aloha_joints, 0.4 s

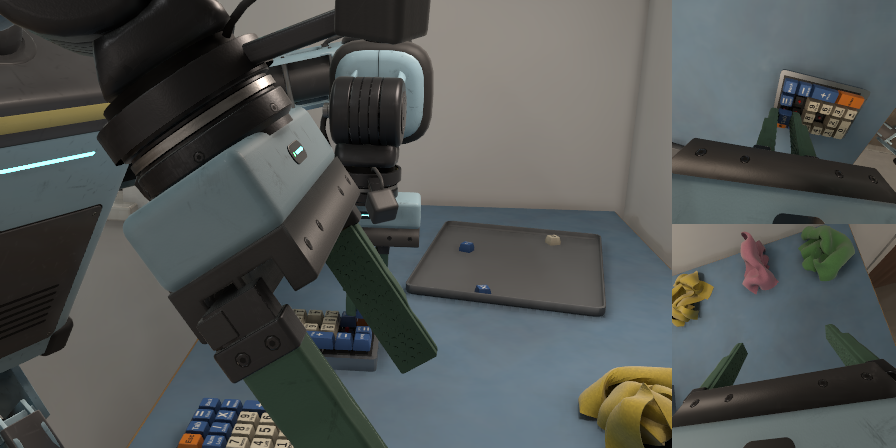R joints -24 146 61 80 -71 55 18, 690 -207 209, 52 22 -83, 39 -92 1, 110. L joints 138 48 -103 119 -81 84 5, 445 206 53, 0 0 -100, -90 -43 0, 18. Torso joints 341. Base. Camera 805 -443 363, -50 82 -28, 85 52 1
[2.413, 0.846, -1.796, 2.085, -1.406, 1.474, 0.083, 0.16, -0.416, 2.541, 1.069, 1.388, -1.248, 0.967, 0.311, 1.00, 0.341, 0.000, 0.000, 0.000]

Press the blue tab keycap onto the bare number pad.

[2.393, 0.849, -1.805, 2.091, -1.429, 1.460, 0.087, 0.11, -0.416, 2.541, 1.069, 1.388, -1.248, 0.967, 0.312, 1.00, 0.341, 0.000, 0.000, 0.000]
